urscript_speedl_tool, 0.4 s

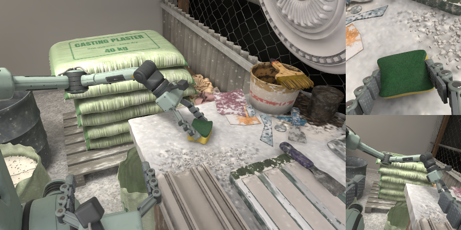R -112 361 323, -23 7 97, 97 -1 24, 116. L 86 539 677, 69 68 -24, -33 0 -94, 73. Camera 1320, 0 59 81, 100 0 0

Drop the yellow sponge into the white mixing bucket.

speedl(in_tool([0.000, 0.000, 0.000, 0.00, 0.00, 0.00]), a=5) # right
rq_move(0) # right
speedl(in_tool([0.027, -0.105, -0.093, 0.00, 0.00, 0.00]), a=5) # left
rq_move(97) # left
